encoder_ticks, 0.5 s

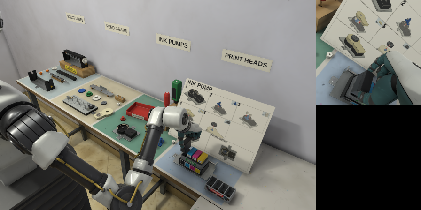R joints 19 42 113 38 -88 15, 497 -394 119, 0 0 -100, 100 -1 0, 26, tips 15 19 124, 16 75 125, 7 45 63, -10 41 57, -21 40 52. Torso joints 343. Base. Camera -151 -775 803, 64 53 -55, 63 -78 -2
2268,2526,3331,2485,1050,2224,26,15,19,124,16,75,125,7,45,63,-10,41,57,-21,40,52,343,0,0,2048

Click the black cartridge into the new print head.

2252,2536,3319,2489,1079,2220,11,20,62,107,21,31,107,7,45,63,-10,43,56,-21,40,52,343,0,0,2048
